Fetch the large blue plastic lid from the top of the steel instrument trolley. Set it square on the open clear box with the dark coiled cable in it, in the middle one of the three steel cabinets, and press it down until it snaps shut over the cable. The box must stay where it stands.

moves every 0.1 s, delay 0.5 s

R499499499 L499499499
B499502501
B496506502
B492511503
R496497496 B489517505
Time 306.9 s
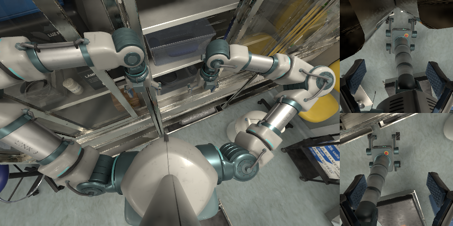C569 R536627326500600500600500509096e613586308 L474610313500600500599500510096e403546277 E495569

B485523508
B481529510
B477533511
B474538512
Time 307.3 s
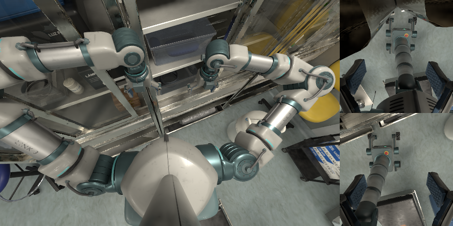C569 R535628326499600500600501509096e610586308 L473610313499600499599501510096e400546276 E495569

B471542514
B468546515
B465549516
B463552518
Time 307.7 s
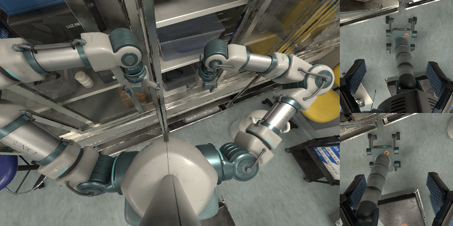C569 R534627325500600500600500509096e609585309 L472610312500600500599500510096e399546276 E495569

B462554519
B460557519
B459559519
B458560520
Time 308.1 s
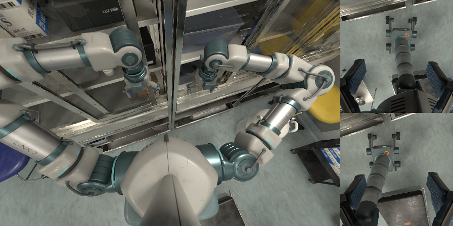C569 R535627325500600500600500509096e613585310 L472610313500600500599500510096e403546279 E495569

B459560520
B458561520
B458560520
B459558520
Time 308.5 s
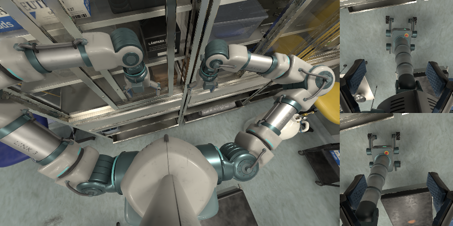C569 R535627326500600500600500509096e611585308 L473610313500600500599500510096e401546276 E495569

B461556519
B462555518
B463552517
B466549516
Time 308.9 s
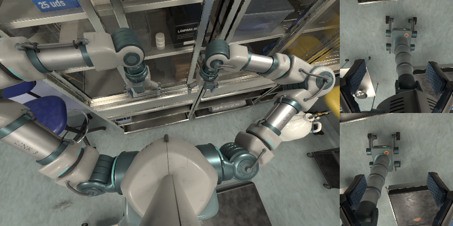C569 R536627326500600500600500509096e612586308 L474610313500600500599500510096e402546277 E495569

B469545515
B471542514
B474538513
B478533511
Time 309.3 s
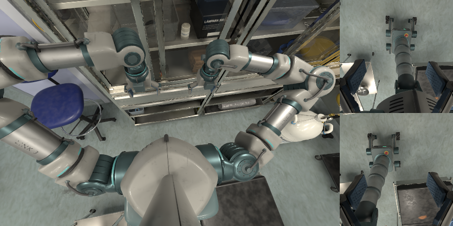C569 R537627326500600500600500509096e613586308 L474610313500600500599500510096e404546277 E495569

B481527509
B484522508
B489516506
B493511503
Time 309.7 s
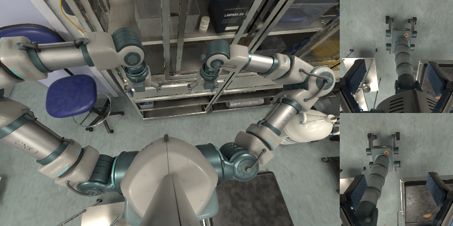C569 R537627326500600500600500509096e614586309 L474610313500600500599500510096e404546278 E495569

hold
B498501501
B495500501
B491500500
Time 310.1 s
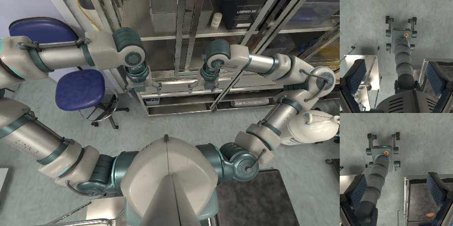C569 R537627326500600500600500509096e615586309 L475610313500600500599500510096e406546279 E495569

B487500500
B482500500
B476501500
B472501500
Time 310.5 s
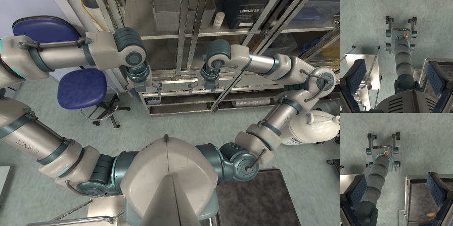C569 R537627326500600500600500509096e614586307 L475610313500600500599500510096e405546277 E495569

B468500500
B465499500
B461499501
B456500501
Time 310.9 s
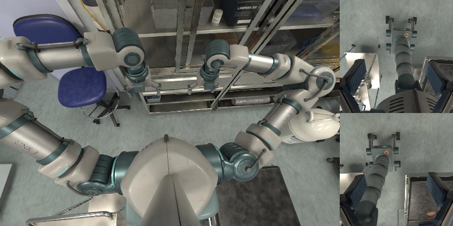C569 R536627325500600500600500509096e612586309 L474610313500600500599500510096e402546278 E495569

L500498497 B453500500
B449500500
B447500501
B444500501
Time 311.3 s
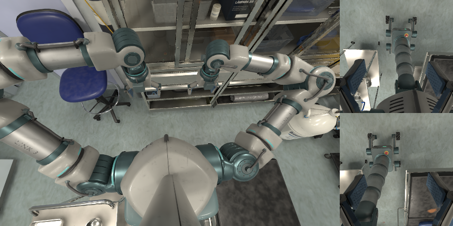C569 R536627325500600500600500509096e613586308 L474610313500600500599500510096e403546277 E495569

B441500500
B437500500
B434500501
B433500501
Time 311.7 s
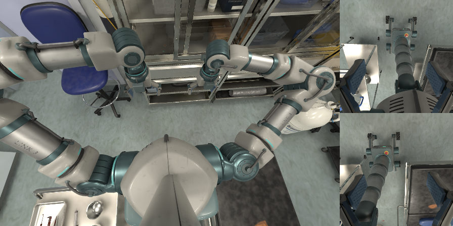C569 R536627326500600500600500509096e612586308 L474609313500600500599500510096e403546277 E495569

B431500501
B429500501
B427500500
B426500500
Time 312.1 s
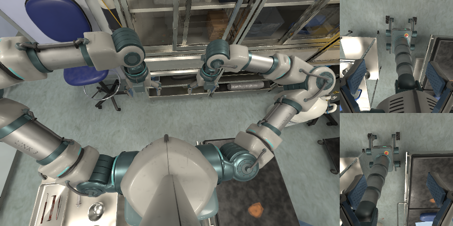C569 R536627326500600500600500509096e613586308 L474610313500600500599500510096e403546277 E495569

B426500501
B424500501
B423500501
B424500501
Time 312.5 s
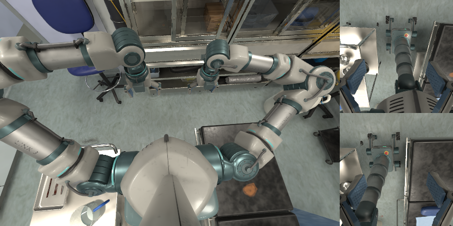C569 R536627326500600500600500509096e613586308 L474610313500600500599500510096e403546277 E495569

B423500501
B425500500
B424500500
B425500501
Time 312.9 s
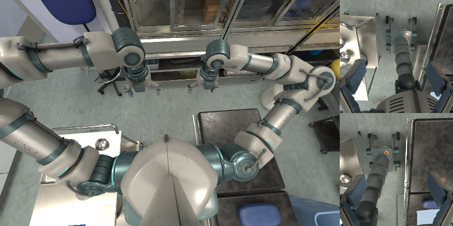C569 R536627326500600500600500509096e613586309 L474609313500600500599500510096e403546278 E495569

B426500501
B428500501
B430500501
B431500501
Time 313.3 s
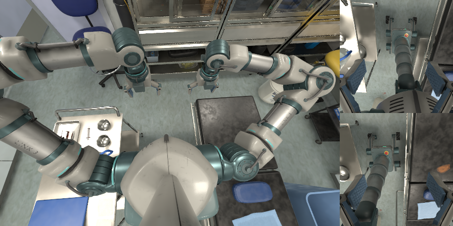C569 R536627326500600500600500509096e613586308 L474610313500600500599500510096e403546277 E495569

B434500500
B436500500
B439500501
B441500501
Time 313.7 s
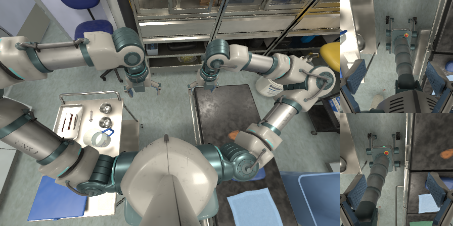C569 R536627326500600500600500509096e612586309 L474609313500600500599500510096e403546278 E495569

B445500500
B448500500
B451500501
B454500501
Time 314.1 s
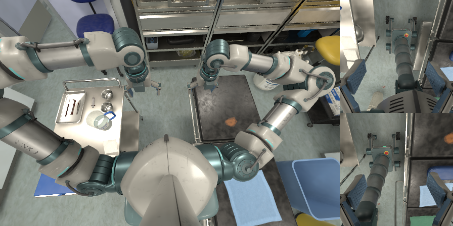C569 R536627326500600500600500509096e613586309 L474609313500600500599500510096e403546278 E495569

B459500500
B463500500
B467500500
B471500500
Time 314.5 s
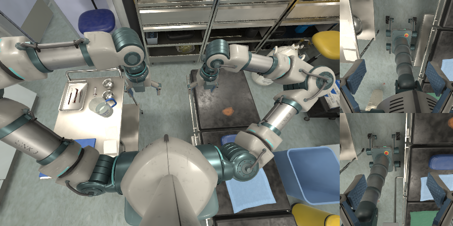C569 R536627326500600500600500509096e612586309 L474610313500600500599500510096e403546278 E495569

B475500500
B480500501
B484500501
B488500500
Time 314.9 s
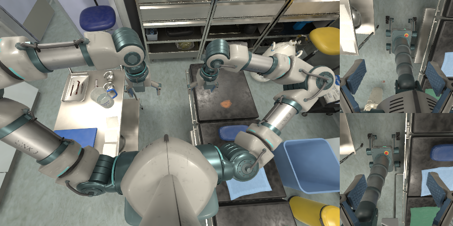C569 R536627326500600500600500509096e612586309 L474609313500600500599500510096e403546278 E495569

B492500500
hold
hold
hold
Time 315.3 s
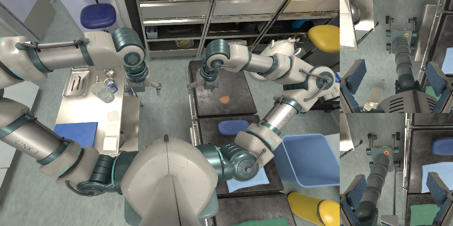C569 R536627326500600500600500509096e612586309 L474609313500600500599500510096e403546278 E495569

hold
hold
hold
E508491
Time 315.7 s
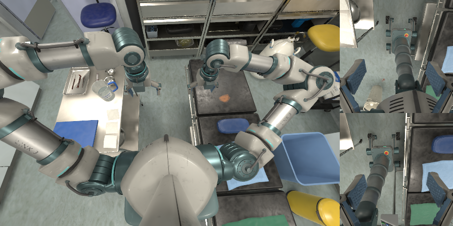C569 R536627326500600500600500509096e612586309 L474609313500600500599500510096e403546278 E495569

E531468
E559440
E578421
E575424
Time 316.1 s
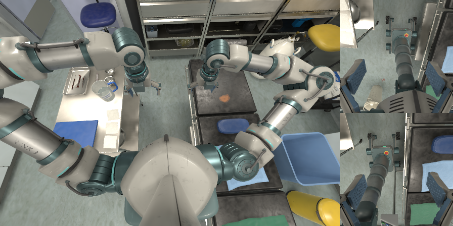C569 R536627326500600500600500509096e613586308 L474609313500600500599500510096e403546277 E495569

E551447
hold
hold
hold
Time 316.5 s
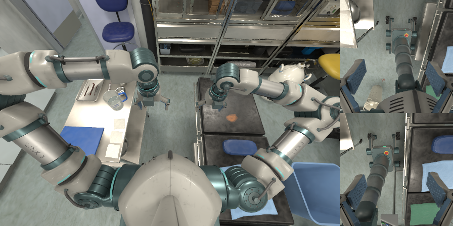C558 R553630314500600500599500490096e624589282 L489613313500600500600500491096e412549291 E506558

hold
hold
hold
hold
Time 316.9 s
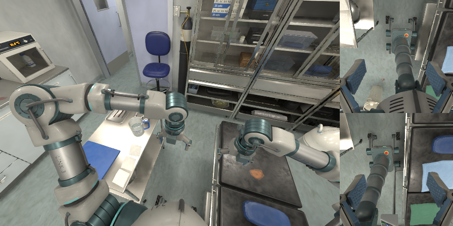C547 R566634301500600500596500473096e631592257 L503616311500600500597500474096e424552303 E516547

R499494499e501507506 L499495499e499507514
R498487499e501511512 L499487499e498511526
R498480500e500508514 L498480500e499508528
R498475500e499503513 L498474500e501504525
R499474499e498499512 L499473499e503501521
R499475498e498496510 L499475498e504498517
R499477498e498494508 L499478498e503495514
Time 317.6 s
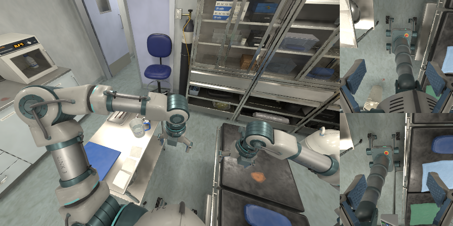C547 R566634301500600500596500473096e632596259 L503616311500600500596500474096e424556309 E516547

R498479499e498493508 L499479498e503494512
R498479499e497494508 L499479499e504494512
R499478499e497494508 L498478499e504495513
R499479499e497495508 L499479499e505496513
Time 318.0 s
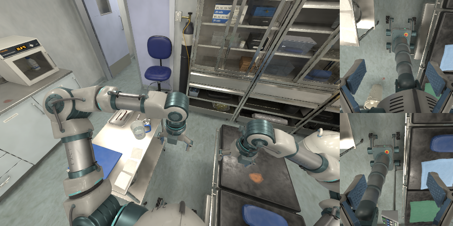C547 R567632301500600500596500473096e631604264 L504614312500600500597500474096e425565318 E516547

R498484499e497497507 L499484499e505499513
Re498500504 Le505506512
R499497499
hold
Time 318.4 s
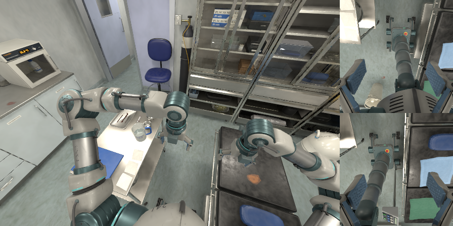C547 R567632302500600500596500473096e630610268 L504614312500600500597500474096e426571323 E516547

R499497499500500500500
L499497498
hold
hold
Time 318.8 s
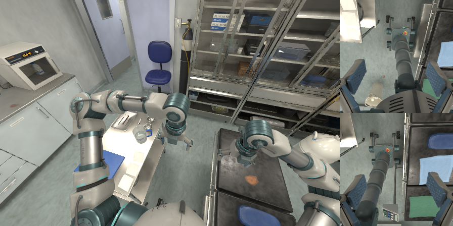C547 R567634302500600500596500473096e630616269 L504617312499600500597500474096e428578327 E516547

L501500499500501498500
L503501499499501497500
L506502500498502495500e500511506
L509503500498502493500e500515508
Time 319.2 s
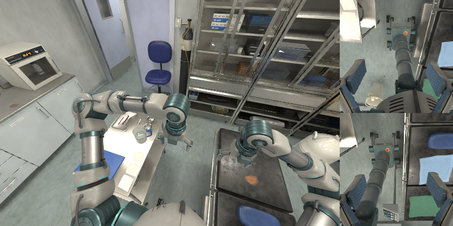C547 R567634302500600500596500473096e630615269 L504616312499600500597501474096e428578327 E516547

L512504500497503491500
L514504500497503490500
L516504500496503488500
L519504500496504486500e498524509
